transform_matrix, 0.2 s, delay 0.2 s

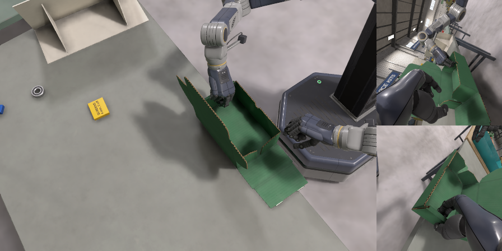R 582 -118 842, 20 -23 -95, 9 97 -22, 3, tips 13 43 124, 22 60 122, 6 61 122, -10 43 56, -22 42 51. L 529 170 934, 52 -27 -81, -8 93 -36, 17, tips 15 -24 124, 15 -70 125, 7 -44 74, -10 -40 66, -21 -39 60. Base. Camera 978 465 1989, -20 -42 -88, -83 56 -8
right matrix: -0.975 0.089 0.203 0.582 0.041 0.972 -0.230 -0.118 -0.217 -0.216 -0.952 0.842; gripper: 0.003; thumb: 0.013 0.043 0.124; index: 0.022 0.060 0.122; middle: 0.006 0.061 0.122; ring: -0.010 0.043 0.056; little: -0.022 0.042 0.051
left matrix: -0.850 -0.079 0.521 0.529 -0.253 0.928 -0.273 0.170 -0.462 -0.364 -0.809 0.934; gripper: 0.017; thumb: 0.015 -0.024 0.124; index: 0.015 -0.070 0.125; middle: 0.007 -0.044 0.074; ring: -0.010 -0.040 0.066; little: -0.021 -0.039 0.060
base: 0.000 0.000 0.000

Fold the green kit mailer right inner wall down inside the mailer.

right matrix: -0.980 0.083 0.179 0.581 0.037 0.968 -0.248 -0.121 -0.194 -0.236 -0.952 0.822; gripper: 0.000; thumb: 0.022 0.084 0.097; index: 0.021 0.047 0.117; middle: 0.005 0.047 0.116; ring: -0.010 0.042 0.057
left matrix: -0.739 0.107 0.665 0.588 -0.076 0.968 -0.239 0.133 -0.669 -0.227 -0.708 0.905; thumb: 0.014 -0.025 0.124; index: 0.015 -0.069 0.125; middle: 0.006 -0.044 0.074; ring: -0.010 -0.040 0.067; little: -0.021 -0.038 0.060
